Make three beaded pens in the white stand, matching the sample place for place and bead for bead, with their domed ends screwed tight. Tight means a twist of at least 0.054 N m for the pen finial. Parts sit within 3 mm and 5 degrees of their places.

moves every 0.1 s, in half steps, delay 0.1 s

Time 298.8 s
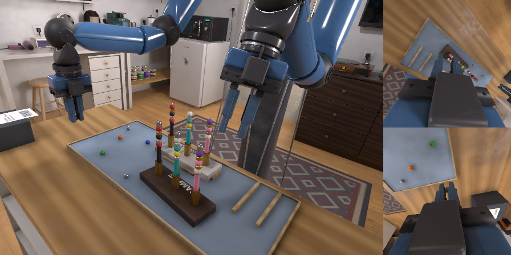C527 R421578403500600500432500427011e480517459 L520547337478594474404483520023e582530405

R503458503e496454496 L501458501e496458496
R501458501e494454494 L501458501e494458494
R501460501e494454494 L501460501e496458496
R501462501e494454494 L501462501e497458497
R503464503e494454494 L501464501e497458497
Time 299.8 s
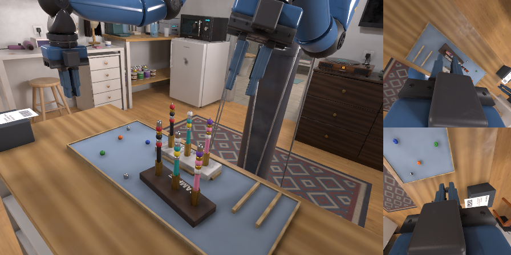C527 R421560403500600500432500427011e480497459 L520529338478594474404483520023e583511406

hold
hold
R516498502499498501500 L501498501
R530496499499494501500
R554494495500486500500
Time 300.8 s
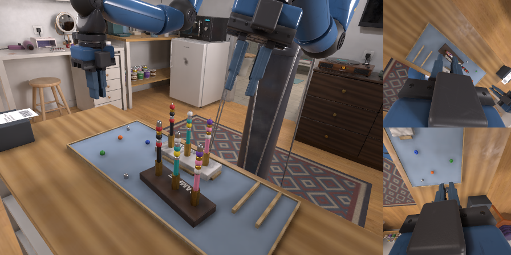C527 R442559400499600500447499415011e494506464 L520529337478594474404483520023e583511405

R602492488501474499500
R601492486500474500500
R602494488499474499500
R602494488500474497500
R602492488501474499500
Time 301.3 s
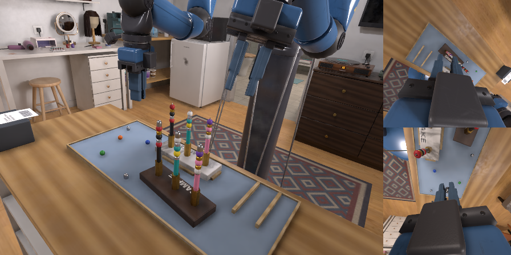C527 R471557396499600500470499405011e507510468 L520529337478594474404483520023e583511405

R601492486500474500500
R595494489499476499500
R588494490499478499500
R569494491500482500500
R550498494501486499500
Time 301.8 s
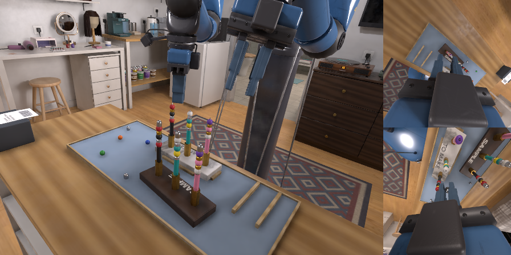C527 R497555392499600500493500400011e515512470 L520529337478594474404483520023e583511405

R528506498500490497500
R511516500499490499500
R501518501
R500514503
R501508501
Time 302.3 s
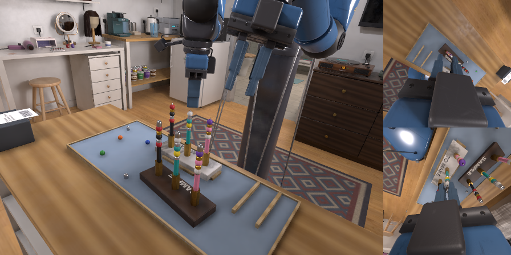C527 R504557391500600500503500400011e517512470 L520529337478594474404483520023e583511405

hold
hold
hold
hold
R500502503
R500504503
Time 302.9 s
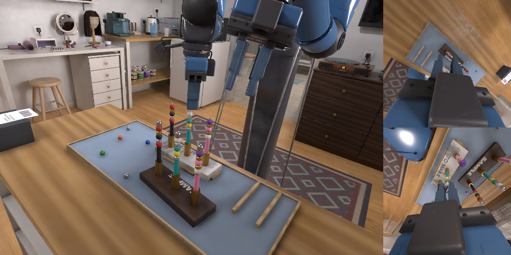C527 R504558391500600500503500400011e517512471 L520529337478594474404483520023e583511405

R503506503
R503508503
R503506503
R501504501
R501504501
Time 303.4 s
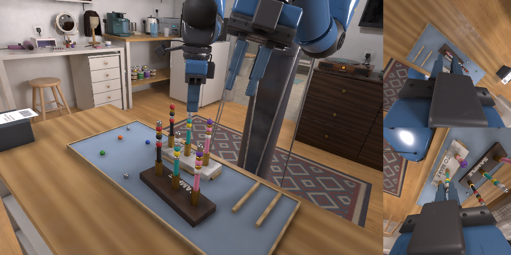C527 R504560391500600500503500400011e517512471 L520529337478594474404483520023e583511405

R501504501
R501502501
hold
hold
R501502501500526500500
R501502499500556500500
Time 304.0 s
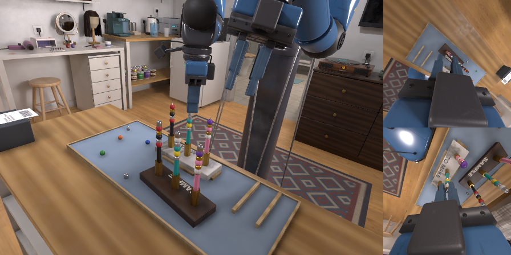C527 R504560391500600500500500400011e517512471 L520529337478594474404483520023e583511405

R500502497500576500500
R500502497500588500500
R500502500500592500500
R500502500500592500500
R497502500500592500500
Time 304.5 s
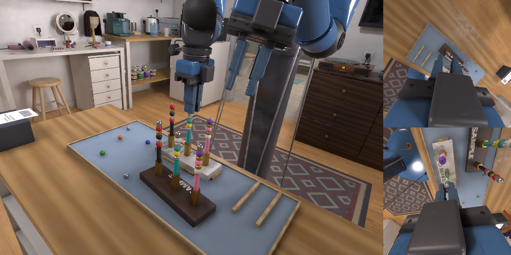C527 R504560390500600500431499428011e517512470 L520529337478594474404483520023e583511405

R497502500500594500500
R497502500500594500500
R497502500500592500500
R497502503500594500500
R497502503500594500500
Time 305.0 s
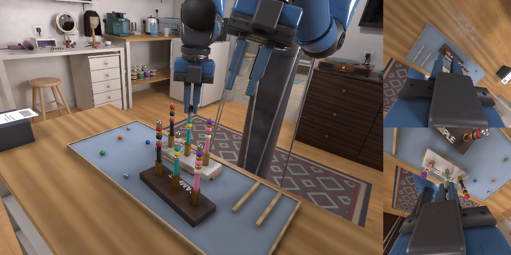C527 R503560390499600500400499507011e516512469 L520529337478594474404483520023e583511405

R497502503499592499500
R497502503499592499500
R499502504500592500500
R500502506500594500500
R500502506500594500500
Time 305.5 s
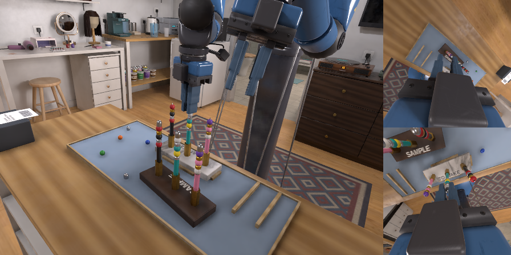C527 R502561390500600500442500582011e516512470 L520529337478594474404483520023e583511405

R500502506500592500500
R500502506500592500500
R501502507500592500500
R503502506500594500500
R503502506500594500500
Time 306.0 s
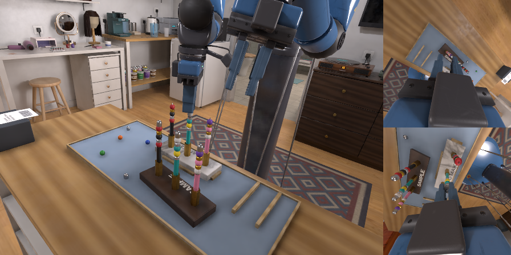C527 R502561391500600500526500597011e516512470 L520529337478594474404483520023e583511405

R503502506500592500500
R504502504500592500500
R506502503500594500500
R506502503500592500500
R504502504500580500500
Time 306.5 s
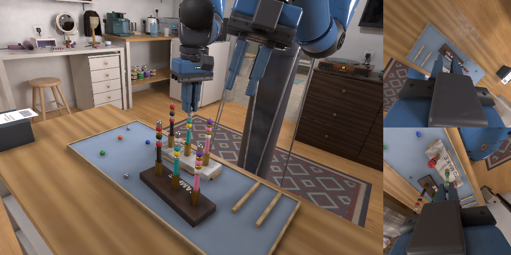C527 R503561392500600500591500541011e516512471 L520529337478594474404483520023e583511405

R504502504499566501500
R504502501499538501500
R501502501500512500500
R501502501
hold
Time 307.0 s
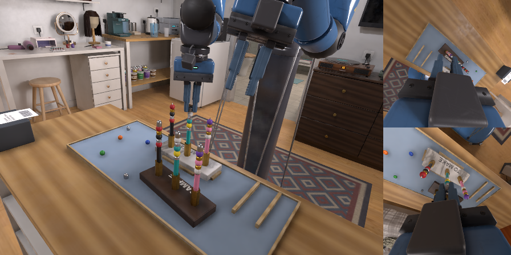C527 R503561392500600500600500503011e517512472 L520529337478594474404483520023e583511405

R501502501500500500507
hold
hold
hold
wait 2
R501498501500496500500
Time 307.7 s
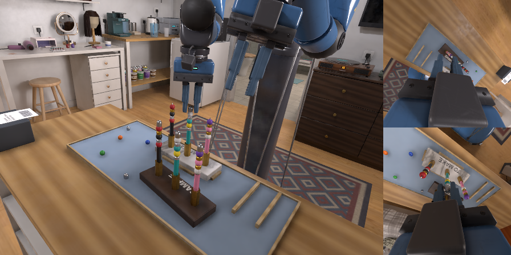C527 R503561392500600500600500503018e517512472 L520529337478594474404483520023e583511405

R501498501500470500500
R501498501500438500500
R501500501500414500500
R501500501500400500500
R501500501500394500500
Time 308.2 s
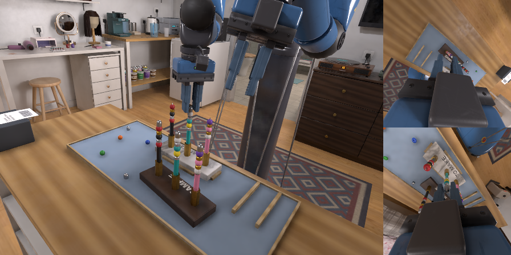C527 R503561392500600500590500544018e516512471 L520529337478594474404483520023e583511405

R501500501500392500500
R501500501500392500500
R503498500500394500500
R503498500500394500500
R501500501500394500500
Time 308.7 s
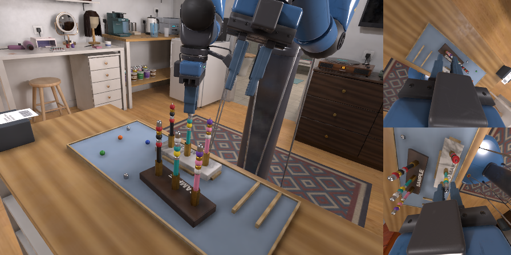C527 R503561392500600500509500600018e517512471 L520529337478594474404483520023e583511405

R500500500500392500500
R501500501500392500500
R501500501500394500500
R501500501500394500500
R501500501500394500500
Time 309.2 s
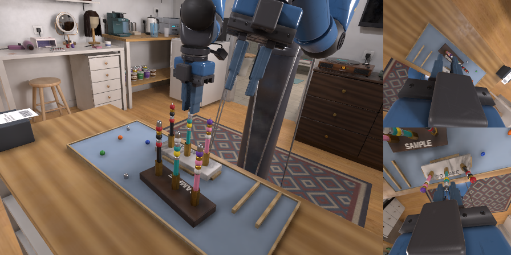C527 R503561392500600500420500559018e517512471 L520529337478594474404483520023e583511405

R501500501500392500500
R501500501500392500500
R501498501500394500500
R501500501500394500500
R500500500499392501500
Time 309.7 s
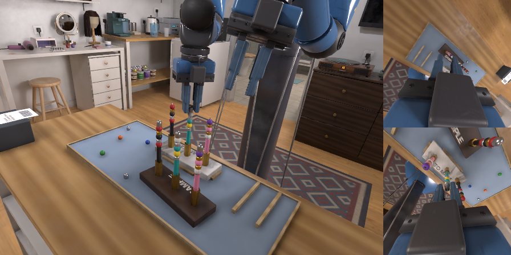C527 R503561392500600500407500462018e516512471 L520529337478594474404483520023e583511405

R501500501499394501500
R501500501500394500500
R501498501500392500500
R501498501500392500500
R501500501500394500500
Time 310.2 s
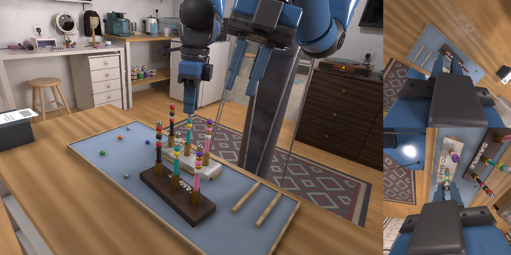C527 R503561391500600500484500401018e516512471 L520529337478594474404483520023e583511405

R501500501499394501500
R501500501499394501500
R501500501500396500500
R501500501500406500500
R501500501500424500500
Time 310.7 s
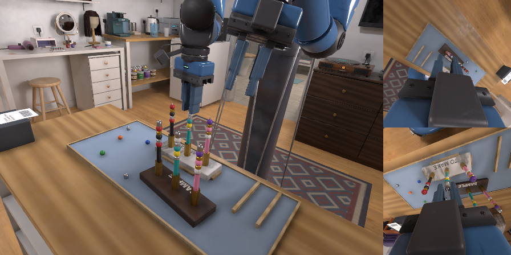C527 R503561391500600500576500435018e516512471 L520529337478594474404483520023e583511405

R501500501500456500500
hold
hold
R501498501499500501490
hold
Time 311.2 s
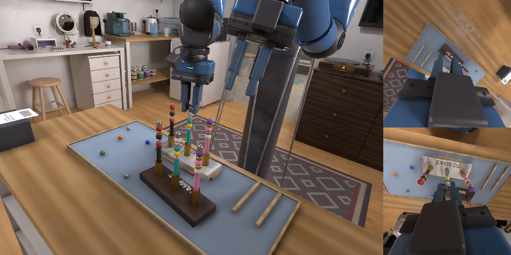C527 R503561391500600500594500466018e516512470 L520529337478594474404483520023e583511405

R501500501500500500500
hold
hold
hold
R501500501500506500500
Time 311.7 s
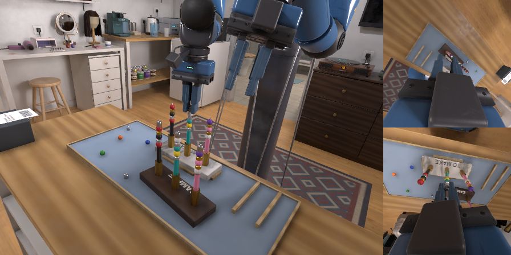C527 R503561391500600500594500466011e516512470 L520529337478594474404483520023e583511405

R501500501500532500500
R503500503500562500500
R503500503500586500500
R501500501500600500500
R501500501500606500500
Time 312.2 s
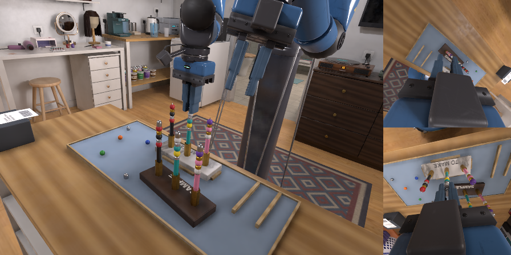C527 R503561391500600500572500430011e516512470 L520529337478594474404483520023e583511405

R501500501500608500500
R501500501500608500500
R501500501500606500500
R501500501500606500500
R501500501500608500500
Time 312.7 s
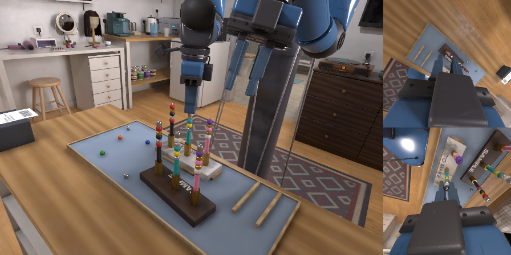C527 R503561391500600500478500403011e516512470 L520529337478594474404483520023e583511405

R501500501500608500500
R501500501499608499500
R501500501499608499500
R501500501500606500500
R501500501500606500500
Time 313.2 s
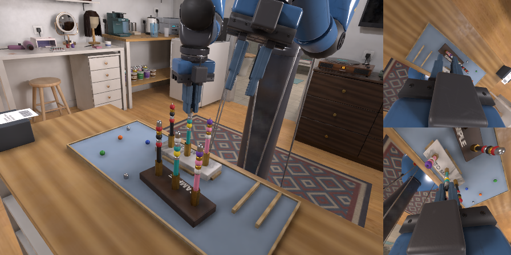C527 R503561391500600500405500469011e516512470 L520529337478594474404483520023e583511405

R501500501500608500500
R501500501500608500500
R501500501500606500500
R501500501500608500500
R501500501500608500500
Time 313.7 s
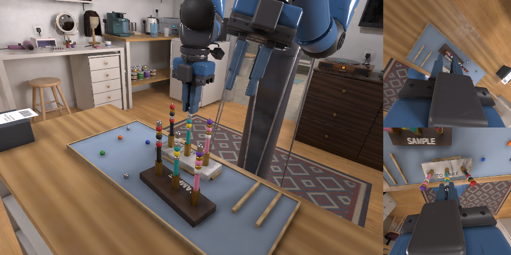C527 R503561391500600500424500566011e516512470 L520529337478594474404483520023e583511405

R501500501499608501500
R501500501499606501500
R501500501500606500500
R501500501499608499500
R501500501497608500500
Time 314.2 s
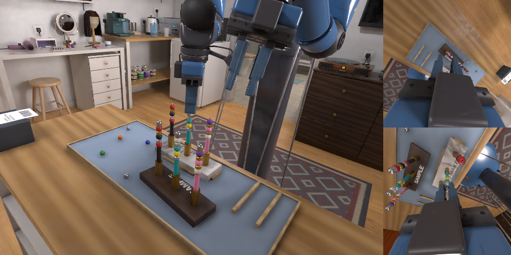C527 R503561391500600500517500598011e516512470 L520529337478594474404483520023e583511405

R500500503500608500500
R500500503500606500500
R501500501500604500500
R503500503500594500500
R503500503500576500500
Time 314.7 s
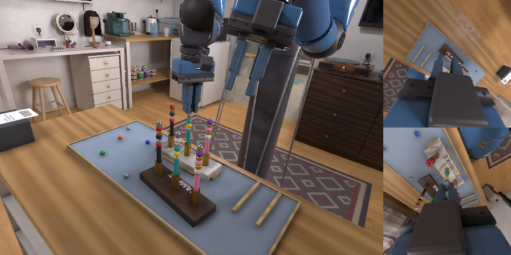C527 R503561391500600500593500537011e516512470 L520529337478594474404483520023e583511405

R501500501500544500500
hold
R501500501500502500500
hold
R501500501500500500510
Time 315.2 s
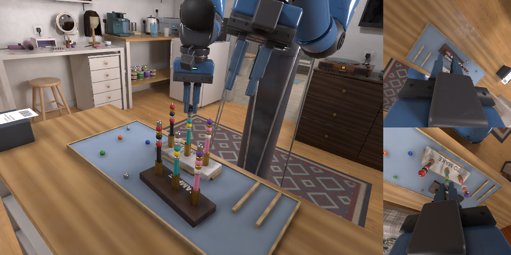C527 R503561391500600500600500501011e516512470 L520529337478594474404483520023e583511405

R501500501500500500507
hold
hold
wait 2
R501500504500494500500
R501500504500468500500
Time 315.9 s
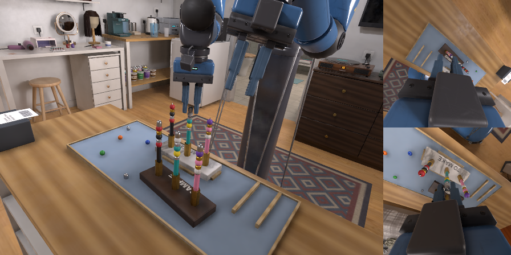C527 R503561391500600500600500501018e516512470 L520529337478594474404483520023e583511405

R501498501500438500500
R501498501500414500500
R501500501500398500500
R501500501499394501500
R501500501500392500500
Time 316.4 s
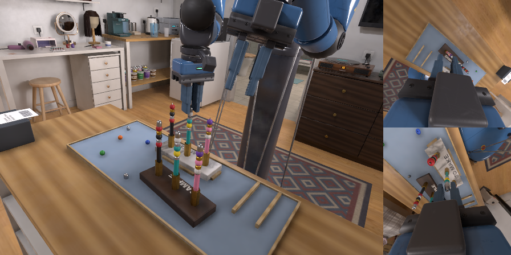C527 R503561391500600500580500560018e516512470 L520529337478594474404483520023e583511405

R501500501500392500500
R501500501500394500500
R501500501500394500500
R501498501500392500500
R500498503500392500500
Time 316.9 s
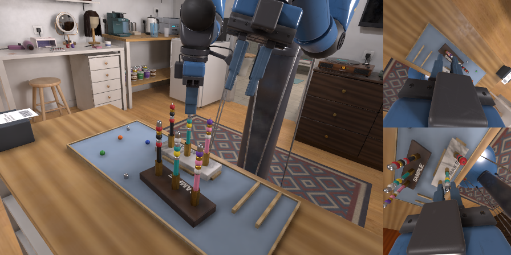C527 R503561391500600500491500600018e516512470 L520529337478594474404483520023e583511405

R500500503500392500500
R501500501500392500500
R501500501500392500500
R503500503500394500500
R503500503500394500500
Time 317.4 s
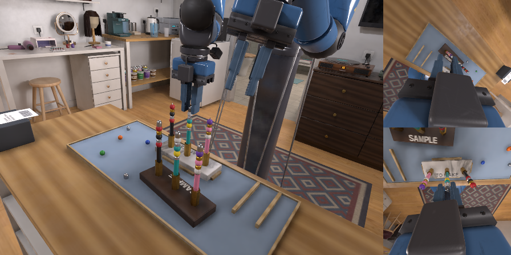C527 R503561391500600500409500542018e516512470 L520529337478594474404483520023e583511405

R501500501500392500500
R501500501499392501500
R501500501499394501500
R501500501501392501500
R501498501501392501500
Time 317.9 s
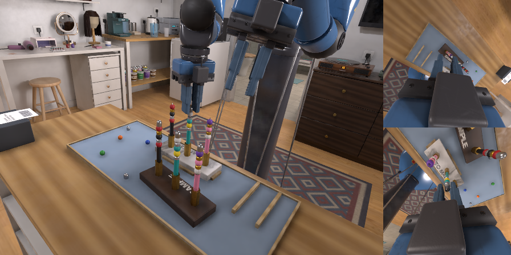C527 R503561391500600500417500445018e516512471 L520529337478594474404483520023e583511405

R501498501500392500500
R501500501500392500500
R500500503500394500500
R500500503500394500500
R501500501500392500500
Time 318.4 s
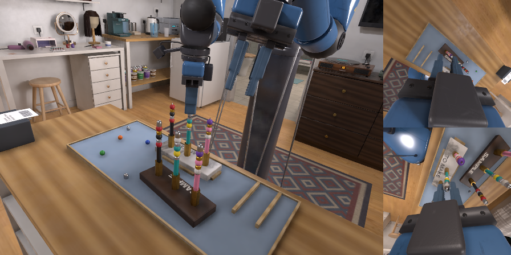C527 R503561391500600500505500400018e516512470 L520529337478594474404483520023e583511405

R501500501500392500500
R501500501500396500500
R501500501500406500500
R501498501500424500500
R503498503500456500500
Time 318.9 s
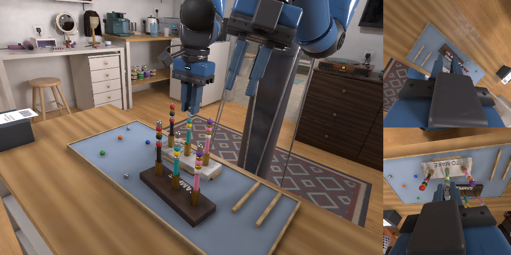C527 R503561391500600500586500449018e516512470 L520529337478594474404483520023e583511405

hold
hold
R501500501497500500490
hold
R500500503
